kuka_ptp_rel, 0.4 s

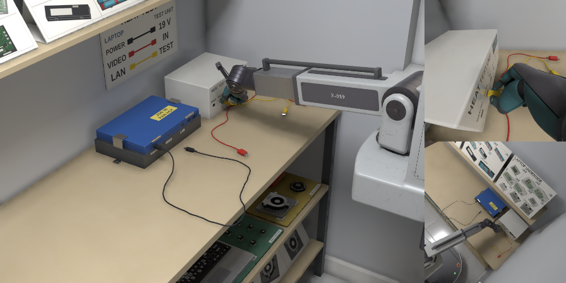R joints 11 78 145 -40 -49 122, 775 -222 58, 64 2 -76, -14 -98 -14, 0, tips 12 39 120, 16 61 122, 7 33 70, -8 29 64, -17 31 57. Torso joints 692. Base. Camera -300 1497 1074, 47 -72 -51, -84 -54 -2

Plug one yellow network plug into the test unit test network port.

PTP_REL {A1 -0.30, A2 -0.01, A3 3.6, A4 -0.14, A5 -0.19, A6 0.29}
